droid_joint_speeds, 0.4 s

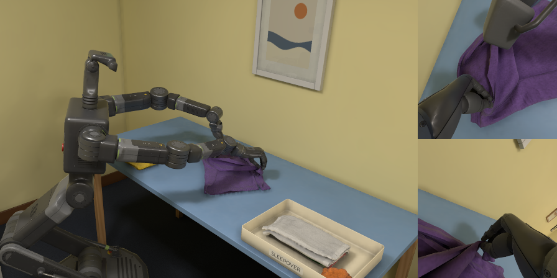R joints 86 3 -88 37 23 -39 71, 814 -63 849, 46 -2 -89, 89 -4 46, 0, tips 14 37 125, 20 51 126, 2 48 126, -12 47 122, -28 49 109. L joints 101 16 -106 52 97 -72 32, 629 130 825, -47 2 -88, -88 5 47, 0, tips 14 -42 126, 18 -56 127, 3 -50 127, -12 -47 122, -27 -49 109. Torso joints 208. Base. Camera 125 -1656 1721, 24 89 -40, 97 -24 3

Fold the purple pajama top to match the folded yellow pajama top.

[0.07, 0.39, 0.01, 0.63, 0.21, -0.31, -0.10, 1.00, 0.000, 0.000, 0.000, 0.000, 0.000, 0.000, 0.000, 0.000, 0.000, 0.000, 0.000, 0.000, 0.000, 0.000, 0.000, 0.00, 0.00, 0.00, 0.00, 0.00, 0.00, 0.00, 1.00, 0.000, 0.000, 0.000, 0.000, 0.000, 0.000, 0.000, 0.000, 0.000, 0.000, 0.000, 0.000, 0.000, 0.000, 0.000, -0.001, 0.000, 0.000, 0.000]
